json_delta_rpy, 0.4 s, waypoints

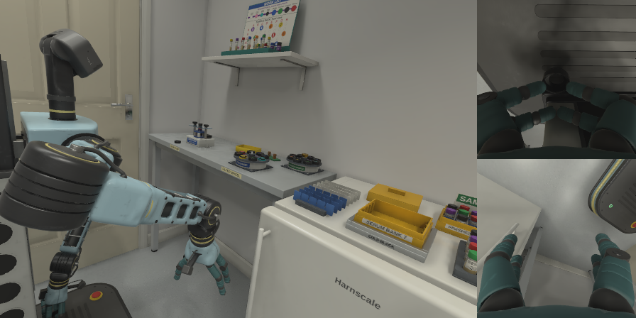R 275 -415 651, 14 9 -99, -51 86 1, 112, tips 19 -66 131, 19 66 131, -19 66 131, -19 -66 131. L -23 88 271, -26 0 -97, 0 -100 0, 24, tips 19 19 109, 19 -21 110, -19 -9 105, -19 9 105. Base. Camera -66 -839 1130, 69 68 -25, 72 -69 11

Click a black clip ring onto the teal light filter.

{"right": {"position": {"x": 0.3, "y": 0.0, "z": -0.2}, "rotation": {"roll": 0.5, "pitch": -0.3, "yaw": 0.0}, "thumb": {"thumb_x": 0.0, "thumb_y": 0.1, "thumb_z": 0.0}, "index": {"index_x": 0.0, "index_y": -0.1, "index_z": 0.0}, "middle": {"middle_x": 0.0, "middle_y": -0.1, "middle_z": 0.0}, "ring": {"ring_x": 0.0, "ring_y": 0.1, "ring_z": 0.0}}, "left": {"position": {"x": 2.5, "y": 1.8, "z": 11.0}, "rotation": {"roll": -0.1, "pitch": -0.1, "yaw": 0.3}, "grip": 0.08, "thumb": {"thumb_x": 0.0, "thumb_y": -7.4, "thumb_z": -3.8}, "index": {"index_x": 0.0, "index_y": 12.6, "index_z": -7.2}, "middle": {"middle_x": 0.0, "middle_y": -0.3, "middle_z": 0.6}, "ring": {"ring_x": 0.0, "ring_y": 0.6, "ring_z": 0.7}}, "base": {"forward": 0.0, "left": -0.2, "turn_left": 0.0}}
